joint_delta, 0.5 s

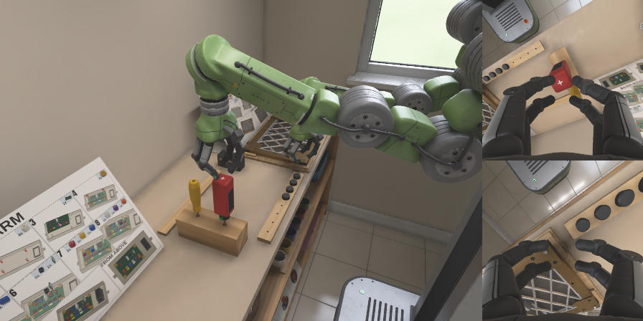R joints -17 -19 74 46 44 -126 4, 476 -81 65, 0 0 -100, 54 84 0, 36, tips 18 -26 131, 18 26 131, -18 26 131, -18 -26 131. L joints 14 16 81 18 115 154 -18, 568 322 259, 0 0 -100, 49 87 0, 24, tips 19 21 145, 18 -19 145, -18 -20 145, -18 19 145. Torso joints 794. Base. Camera 259 820 676, 37 -74 -56, -90 -44 -3

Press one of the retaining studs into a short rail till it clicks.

R459555448446459576620501t500500501i500500500m500500500r500500500 L501504488520466539659511t500505502i500493502m500494502r500507502 B500500500
